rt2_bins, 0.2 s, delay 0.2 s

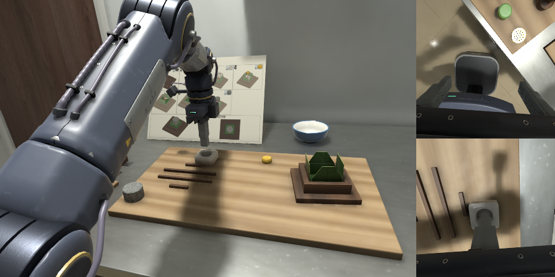R 505 -584 76, 0 1 -100, 69 -72 -1, 0. L 370 -73 251, 0 0 -100, 0 -100 0, 110. Base. Camera -170 -294 403, 84 -37 -40, -44 -89 -9

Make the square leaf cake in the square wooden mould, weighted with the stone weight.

0 127 129 121 128 128 128 255 128 128 128 128 128 128 0 128 128 128
